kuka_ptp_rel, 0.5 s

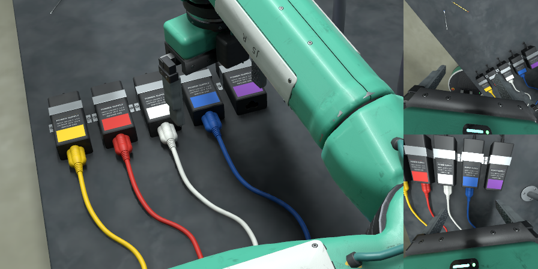R joints 89 47 -74 106 -86 104 -2, 562 -231 80, -1 2 -100, 87 -49 -2, 110. L joints 115 20 -96 78 112 -97 59, 629 62 199, 0 0 -100, 0 -100 0, 110. Torso joints 437. Camera 35 -548 624, 59 39 -70, 48 -87 -8

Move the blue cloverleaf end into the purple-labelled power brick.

R: PTP_REL {A1 0.47, A2 -2.46, A3 -1.95, A4 -1.69, A5 -1.13, A6 -1.12, A7 14.46}
L: PTP_REL {A1 -0.23, A2 0.07, A3 -0.12, A4 0.25, A5 -0.16, A6 0.28, A7 0.10}
SET_torso({t1 3.3})
